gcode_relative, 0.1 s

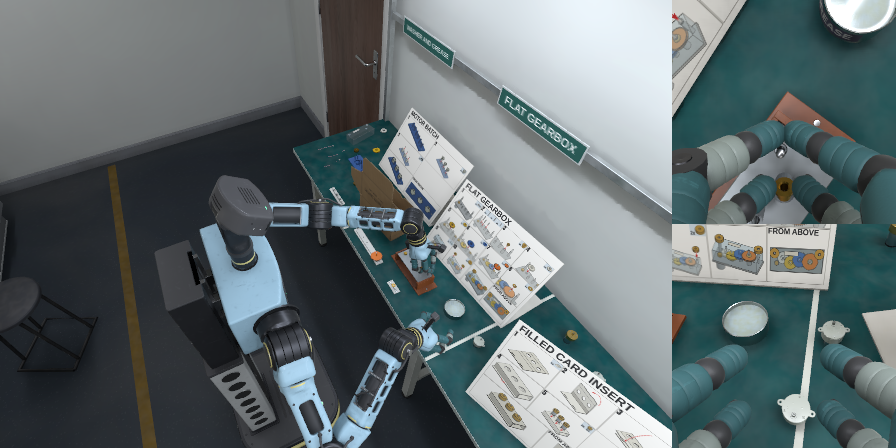R 498 -290 154, 79 14 -60, 17 -98 0, 39, tips 19 -28 131, 19 28 131, -19 28 131, -19 -28 131. L 618 -57 86, 21 -28 -94, -81 -58 0, 0, tips 19 7 130, 19 -7 130, -19 -12 131, -19 13 132. Base. Camera 52 -655 1259, 24 60 -76, 91 -42 -4

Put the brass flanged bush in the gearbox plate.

T1 G91 G1 X0.0 Y0.0 Z0.0 A0.0 B0.0 C0.0 S39.5
T2 G91 G1 X0.4 Y-0.3 Z1.5
